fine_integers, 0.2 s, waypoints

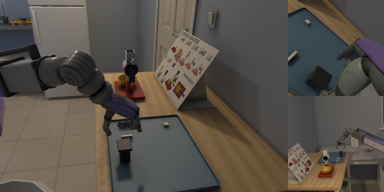R 519 -468 115, 0 0 -100, 97 -23 0, 47, tips 15 2 122, 15 92 122, 6 36 86, -9 31 78, -18 32 70. Base. Camera 324 -971 509, 40 79 -46, 90 -44 3
51855,-46783,11536,-24650,-19437,67,4693,1524,210,12213,1544,9231,12166,582,3576,8639,-857,3120,7799,-1846,3192,7027,0,0,0

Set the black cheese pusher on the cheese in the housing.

51988,-46679,11489,-24650,-19432,67,4668,1521,261,12218,1544,9236,12121,578,3611,8568,-863,3113,7761,-1812,3212,7076,7,20,5
